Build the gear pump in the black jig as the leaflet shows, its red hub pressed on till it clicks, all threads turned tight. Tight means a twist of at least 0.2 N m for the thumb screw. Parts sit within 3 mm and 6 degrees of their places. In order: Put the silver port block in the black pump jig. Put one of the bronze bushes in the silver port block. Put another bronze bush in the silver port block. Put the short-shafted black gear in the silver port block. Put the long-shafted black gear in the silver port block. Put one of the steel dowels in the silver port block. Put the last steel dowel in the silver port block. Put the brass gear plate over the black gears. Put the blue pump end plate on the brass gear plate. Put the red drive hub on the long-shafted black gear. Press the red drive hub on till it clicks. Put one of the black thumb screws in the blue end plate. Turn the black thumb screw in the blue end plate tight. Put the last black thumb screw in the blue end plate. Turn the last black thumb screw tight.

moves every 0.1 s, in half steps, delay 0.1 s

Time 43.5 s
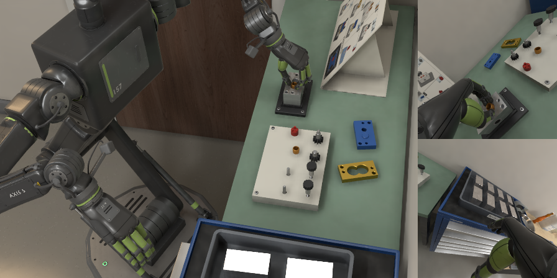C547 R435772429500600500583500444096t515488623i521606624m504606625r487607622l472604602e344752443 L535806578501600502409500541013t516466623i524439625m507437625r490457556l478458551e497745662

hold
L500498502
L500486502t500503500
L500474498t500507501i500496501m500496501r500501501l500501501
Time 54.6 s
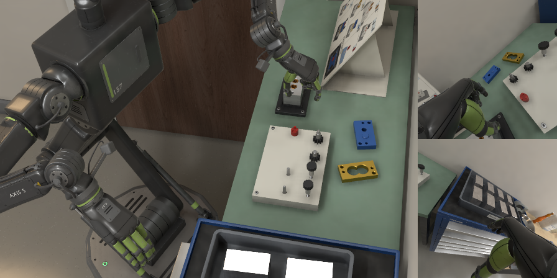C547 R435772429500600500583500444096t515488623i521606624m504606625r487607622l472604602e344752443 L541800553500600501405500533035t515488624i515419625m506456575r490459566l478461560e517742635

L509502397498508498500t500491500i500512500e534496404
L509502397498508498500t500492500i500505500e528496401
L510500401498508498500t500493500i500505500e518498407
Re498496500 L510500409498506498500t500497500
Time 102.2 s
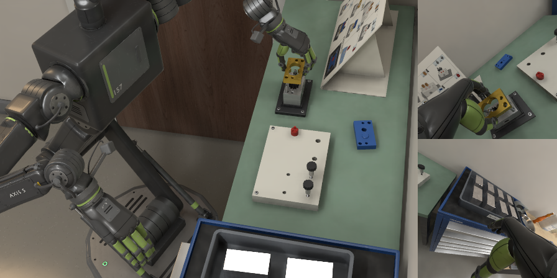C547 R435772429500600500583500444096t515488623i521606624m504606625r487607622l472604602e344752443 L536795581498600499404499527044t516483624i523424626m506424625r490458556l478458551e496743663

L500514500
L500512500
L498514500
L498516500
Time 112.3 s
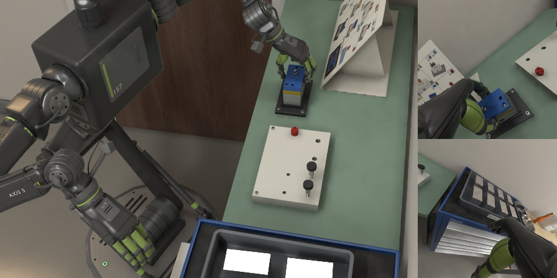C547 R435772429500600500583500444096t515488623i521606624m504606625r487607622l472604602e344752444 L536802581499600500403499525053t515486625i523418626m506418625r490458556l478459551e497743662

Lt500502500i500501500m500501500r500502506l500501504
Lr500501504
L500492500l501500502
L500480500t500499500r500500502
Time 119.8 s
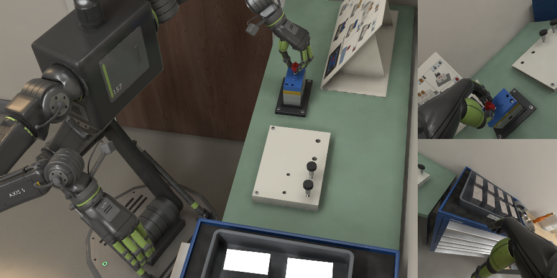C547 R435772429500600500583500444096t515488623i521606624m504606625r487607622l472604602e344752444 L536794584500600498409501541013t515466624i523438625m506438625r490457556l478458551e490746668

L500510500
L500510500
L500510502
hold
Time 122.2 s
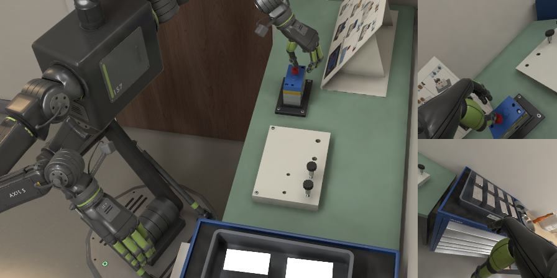C547 R435772429500600500583500444096t515488623i521606624m504606625r487607622l472604602e344752443 L542793581500600500409500541025t515473624i524433626m506433625r490460566l479461559e495743664

L498522502
L498530502
L500534502t500503501
L500540504t501505502
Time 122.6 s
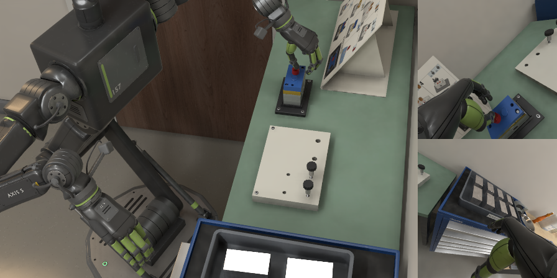C547 R434772429500600500583499444096t515488623i521606624m504606625r487607622l472604602e344752444 L542794581501600500409501541021t514470623i524433626m506433625r490460566l479461559e495743664

L502540506
L502540508t503508503
Lt503509503
L502536508t504511504
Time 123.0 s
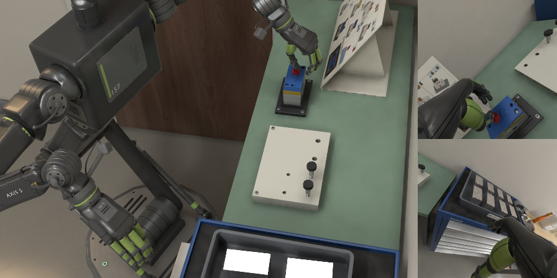C547 R434772429500600500583499444096t515488623i521606624m504606625r487607622l472604602e344751444 L542794580501600500409501542020t513469623i524433626m506433625r490460566l479461559e495743664

L502522508
L500504508t504512504
L500490506t504513503
L496478504t503512501i500498500m501498501
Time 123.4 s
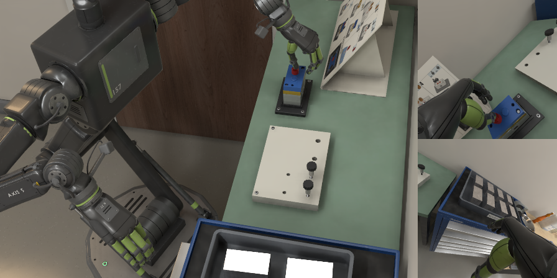C547 R435772429500600499583500444096t515488623i521606624m504606625r487607622l472604602e344752444 L542793581500600501409499541027t516476626i524433626m506433625r490460566l479461559e495743664

L490476504t501509500
L482484507t499501499m500498500
L474496511t498494499
L473508513t498493499
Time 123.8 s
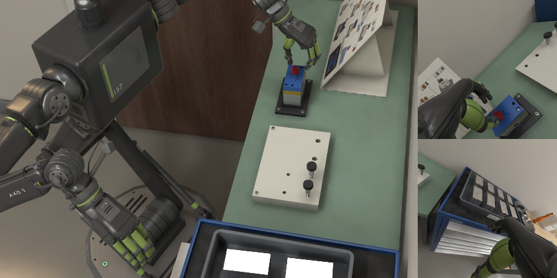C547 R435772429500600500583500444096t515488623i521606624m504606625r487607622l472604602e344752443 L539790582500600500409500541035t517481626i524431626m506431625r490460566l479461559e493744666

L482520509
L494528504t499496499i500501500
L500528500m500501500
L498526500
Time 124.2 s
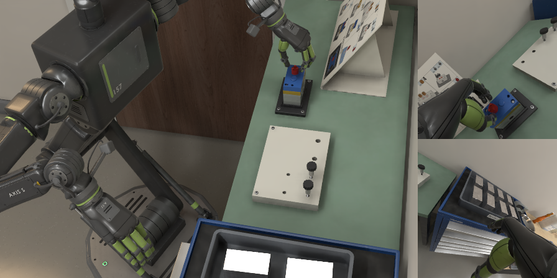C547 R435772429500600500583500444096t515488623i521606624m504606625r487607622l472604602e344752443 L537796584500600500409500541028t515475624i524432626m506431625r490460566l479461559e491745667

L498514500
hold
hold
Lt500495500i500506500m500505500
Lt500490500m500511500
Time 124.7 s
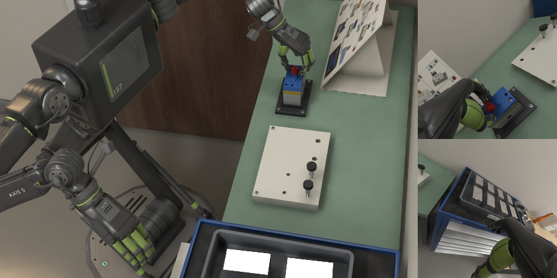C547 R435772429500600500583500444096t515488623i521606624m504606625r487607622l472604602e344752443 L537797584500600500409500541022t515472624i524435626m506435625r490460566l479461559e491745667

Li500506500
Lt500496500i500506500m500505500
Lt500497499i499502499m500501499
Lt501490496i499504498m500504497r500500498l500500498
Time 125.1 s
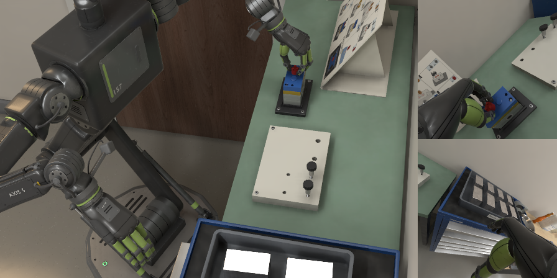C547 R435772429500600500583500444096t515488623i521606624m504606625r487607622l472604602e344752444 L537797584500600500409500541014t515469625i524439626m506440626r490460566l479461559e491745667

Lt501485495i499505498m500506497r500500497
Lt501489497i499505499m500505498r500500497l501500497
Lm500506498r500500497
Li499506498r500500497l501499498
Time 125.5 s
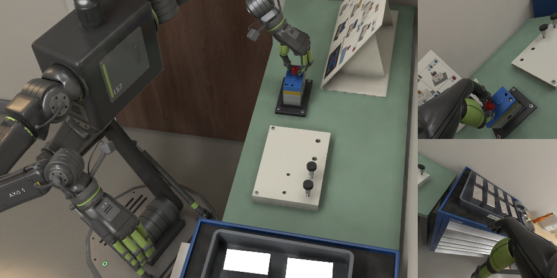C547 R435772429500600500583500444096t515488623i521606624m504606625r487607622l472604602e344752444 L537797584500600500409500541012t515467624i524439626m506439625r490460562l479461556e491745667

L500496500r500500497l500499498
L500492500
L500488500t500489497r500499497l500500498
Lt501488496l500499498
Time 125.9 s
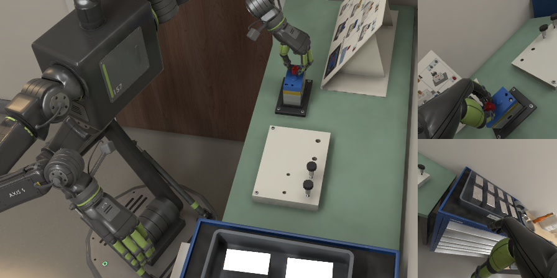C547 R435772429500600500583500444096t515488623i521606624m504606625r487607622l472604602e344752443 L537796584500600500409500541012t515467624i524440625m506440625r490459559l479460553e491745667

Lt501486495i499506498m499507497r500499498l500499498
Lt501484495i499507498r499499498l500499498
Lt501484495m500508497
Lr500499499
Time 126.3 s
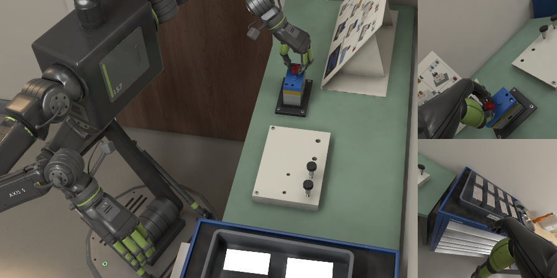C547 R435772429500600500583500444096t515488623i521606624m504606625r487607622l472604602e344752443 L537796584500600500409500541011t515466624i524439625m506440625r490458556l478458551e491745667

L498498502t501485495m500508496r500498499
L498502502
L498504500
L500504500t501489496i498506498m500506497
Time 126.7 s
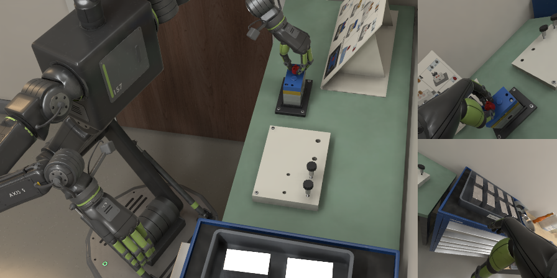C547 R435772429500600500583500444096t515488623i521606624m504606625r487607622l472604602e344752443 L537797584500600500409500541011t515466624i524439625m506440625r490457556l478458551e491745667

Lt500496499i499502499m500502499
Lt500501500i500499500m500499500
Lt500503500i501497500m500497500
Lt500504500i500495500m500495500
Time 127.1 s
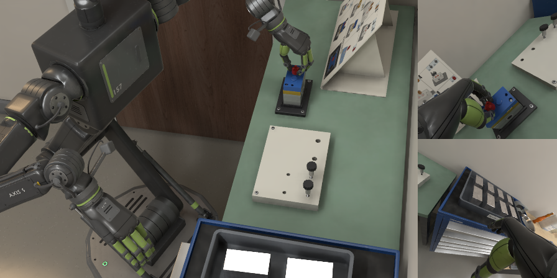C547 R435772429500600500583500444096t515488623i521606624m504606625r487607622l472604602e344752443 L537797584500600500409500541017t515469624i525437625m506437625r490457556l478458551e491745667

Lt500507500i500493500m500493500r500500503l500501504
Lt500505500i499495500m500495500r500501504l500501503
Lm500498500r500503507l501502506
Li499500500r500501504l500501503
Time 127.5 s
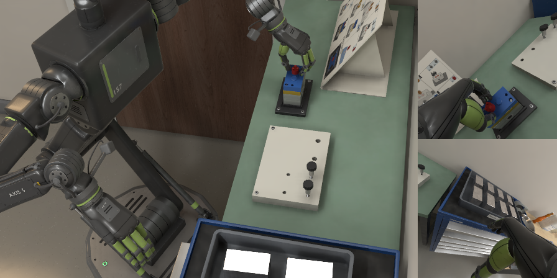C547 R435772429500600500583500444096t515488623i521606624m504606625r487607622l472604602e344752444 L537797584500600500409500541028t515474624i524431625m506432625r490458560l478460555e491745667

L498486500i500501500r500500502l500500503
L498474498t500505500i500496500m500495500r500500502l500500502
L500466490r500500502
L499468476r500500502
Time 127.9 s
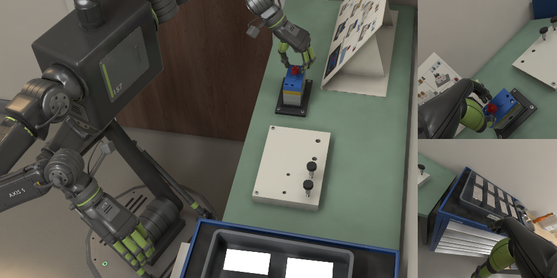C547 R435772429500600500583500444096t515488623i521606624m504606625r487607622l472604602e344752443 L537793583500600500409500541035t515478624i524429625m506428625r490459564l478461558e492744667

L499482442m500499500r500500502l501500501e550470456
L502496410e575454431
L501502394r500501501
L501502394
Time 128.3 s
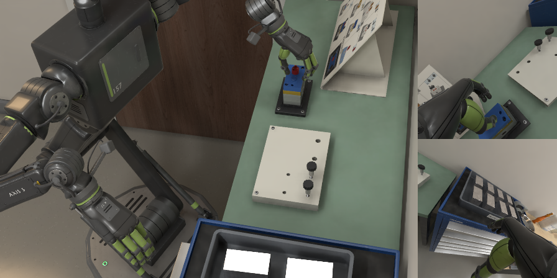C547 R435772429500600499583500444096t515488623i521606624m504606625r487607622l472604602e344752444 L537791563500600501409500541037t515479624i524427625m506427625r490459566l479461559e506736652

L499500394
L497502396500500500500e555470389
L497502396e545474388
L499502396e535482390
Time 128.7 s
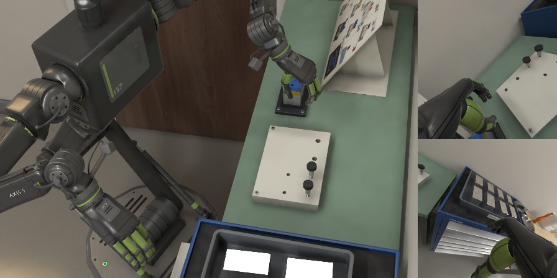C547 R435772429500600499583500444096t515488623i521606624m504606625r487607622l472604602e344752444 L537792543500600501409499541037t515479624i524427625m506427625r490460566l479461559e518729628

L499500396e525488393
L497500396e517492393
L497500396498500500500e509496393
L497502396e503502398
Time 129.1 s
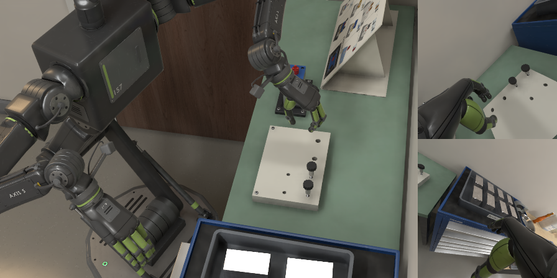C547 R435772429500600500583500444096t515488623i521606624m504606625r487607622l472604602e344752443 L537793516500600501409499541037t515479624i524427625m506427625r490460566l479461559e522727605

L497502398e495504396
L499500398
L497502400
L498504408
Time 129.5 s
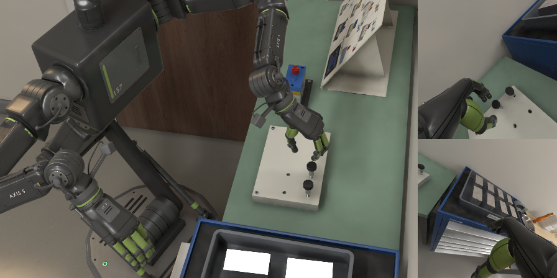C547 R435772429500600500583500444096t515488623i521606624m504606625r487607622l472604602e344752443 L536793496500600501409499541037t515479624i524427625m506427625r490460566l479461559e519729582

L499514432
L500522462
L501516486
hold
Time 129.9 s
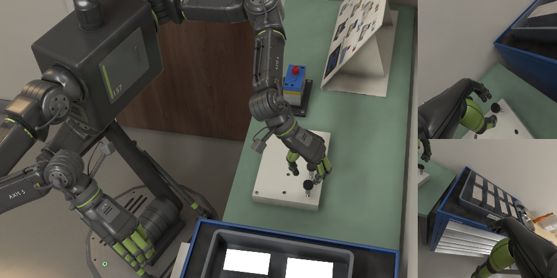C547 R435772429500600500583500444096t515488623i521606624m504606625r487607622l472604602e344752443 L536797485500600501409500541037t515479624i524427625m506427625r490460566l479461559e516733572

hold
hold
hold
hold
